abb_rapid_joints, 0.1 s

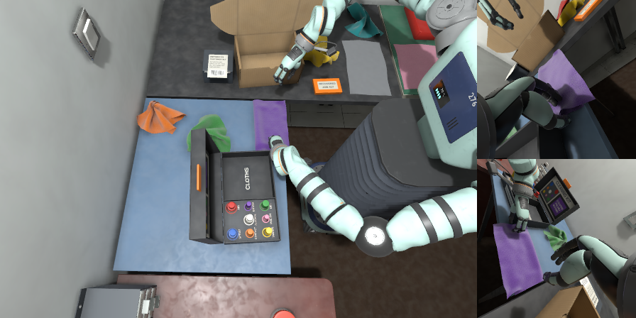R joints 49 77 -50 122 77 -55 43, 469 -214 162, 7 5 -100, 82 57 8, 26, tips 13 20 104, 17 59 105, 3 58 105. L joints 62 30 -69 76 100 -49 -22, 496 -12 14, 1 -7 -100, -17 98 -7, 29, tips 12 -16 104, 18 -58 105, 3 -58 106. Torso joints 266. Base. Camera 647 379 870, -2 -39 -92, -100 1 2
T_ROB_R: MoveAbsJ [49.4,76.7,-49.9,122.0,76.7,-55.0,42.9], vmax, fine, tool0;
T_ROB_R: g_MoveTo 26.1;
T_ROB_R: Set_thumb [12.5,19.9,104.3];
T_ROB_R: Set_index [17.5,58.7,105.4];
T_ROB_R: Set_middle [3.2,58.5,105.5];
T_ROB_L: MoveAbsJ [62.0,30.4,-69.2,76.4,99.9,-48.6,-22.1], vmax, fine, tool0;
T_ROB_L: g_MoveTo 29.2;
T_ROB_L: Set_thumb [12.4,-16.1,104.3];
T_ROB_L: Set_index [18.1,-58.1,105.2];
T_ROB_L: Set_middle [3.1,-57.7,105.5];
Set_torso [265.9];
Set_base [0.0,0.0,0.0];

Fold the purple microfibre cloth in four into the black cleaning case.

T_ROB_R: MoveAbsJ [49.4,76.7,-49.9,121.9,76.8,-54.9,42.8], vmax, fine, tool0;
T_ROB_R: g_MoveTo 26.4;
T_ROB_R: Set_thumb [12.5,20.0,104.3];
T_ROB_R: Set_index [17.4,59.2,105.5];
T_ROB_R: Set_middle [3.2,58.6,105.5];
T_ROB_L: MoveAbsJ [61.9,29.8,-69.1,75.8,99.9,-48.3,-22.5], vmax, fine, tool0;
T_ROB_L: g_MoveTo 21.0;
T_ROB_L: Set_thumb [12.4,-20.6,104.3];
T_ROB_L: Set_index [18.1,-53.7,105.2];
T_ROB_L: Set_middle [3.1,-51.7,105.5];
Set_base [-0.3,0.0,0.0];
